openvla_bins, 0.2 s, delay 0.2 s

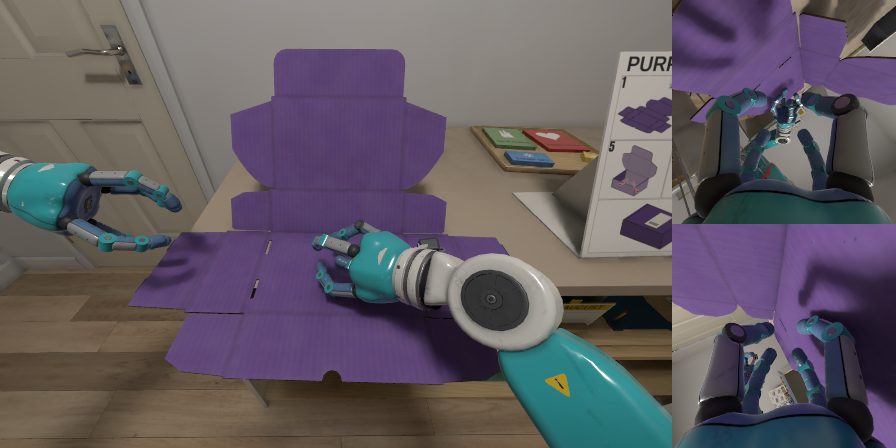R -8 42 351, -67 -9 74, -43 86 -29, 32, tips 0 -23 124, 27 0 124, 0 22 123, -21 0 123. L -226 -3 317, 84 28 46, -19 -64 74, 53, tips 0 33 123, 33 0 124, 0 -33 124, -33 0 123. Base. Head 0 41. Camera 306, 0 -75 -66

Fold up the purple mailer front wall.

145 129 126 85 123 116 106 128 128 128 128 128 128 128 128 128 128 128 128 132 151 108 101 103 140 107 128 128 128 128 128 128 128 128 128 128 128 128 128 128 128 128 128
